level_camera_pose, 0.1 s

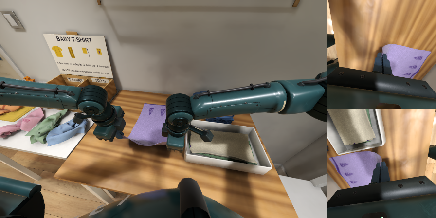R 45 404 260, 4 98 20, -18 20 -96, 2. L -171 402 296, 4 98 20, 17 -20 96, 2. Base. Head 10 42. Camera 1297, 0 67 74, 100 0 0
R511601315504598520482520404002 L457601324504598520517480596002 B500500500 E500500

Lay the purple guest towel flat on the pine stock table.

R510610306503599515482516403000 L456610315503599516517484597004
